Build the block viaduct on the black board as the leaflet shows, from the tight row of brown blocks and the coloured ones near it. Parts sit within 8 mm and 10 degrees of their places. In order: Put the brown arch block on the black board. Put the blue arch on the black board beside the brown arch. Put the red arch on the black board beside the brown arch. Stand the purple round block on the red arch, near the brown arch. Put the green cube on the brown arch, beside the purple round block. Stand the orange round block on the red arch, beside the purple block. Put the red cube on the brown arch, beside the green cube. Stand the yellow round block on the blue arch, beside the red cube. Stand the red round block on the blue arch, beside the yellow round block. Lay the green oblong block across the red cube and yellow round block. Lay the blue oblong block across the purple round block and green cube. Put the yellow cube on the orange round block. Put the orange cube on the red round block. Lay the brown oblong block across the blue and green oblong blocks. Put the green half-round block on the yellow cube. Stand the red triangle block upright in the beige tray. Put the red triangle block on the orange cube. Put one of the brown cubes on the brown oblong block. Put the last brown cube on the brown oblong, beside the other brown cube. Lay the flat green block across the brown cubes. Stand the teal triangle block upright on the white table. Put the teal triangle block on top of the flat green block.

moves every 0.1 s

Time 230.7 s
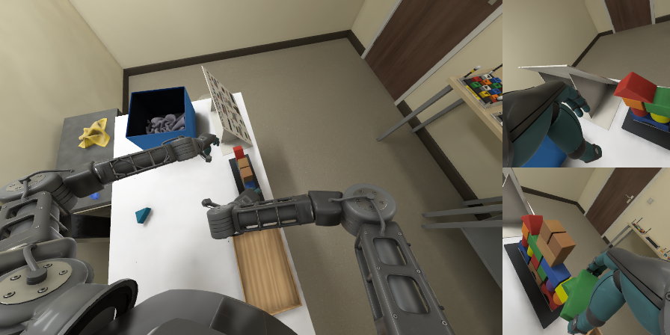C568 R490667285501600499567500575079t515500625i523594626m506594625r490543556e560598267 L449676348500600500469501405060t515491624i524416626m506416626r490460566e368600278 E517569

R499488520500481500500
R499489519500481500500
R500490519500482500500
R499490518500482500500
R499491517500482501500
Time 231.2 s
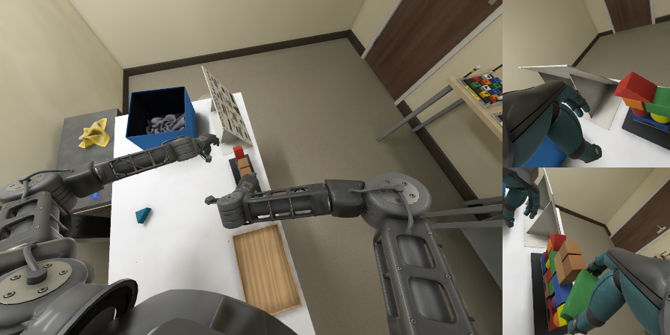C568 R490662295501600499540500592079t515500625i523594626m506594625r490543556e566586270 L449677348500600500469501405060t515491624i524416626m506416626r490460566e368600278 E517569

R499491519500482501500
R500491523500481500500
R499491527500481500500
R499492529500482500500
R499494529500482500500
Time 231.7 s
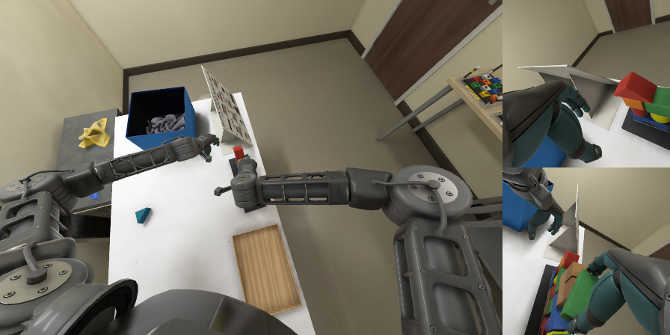C568 R489657309501600499502501600079t515500625i523594626m506594625r490543556e573576270 L449677348500600500469501405060t515491624i524416626m506416626r490460566e368600278 E517569

R499497527500482500500
R500499523500482501500
R500500518500481501500
R500503515500485500500
R499506514500492500500
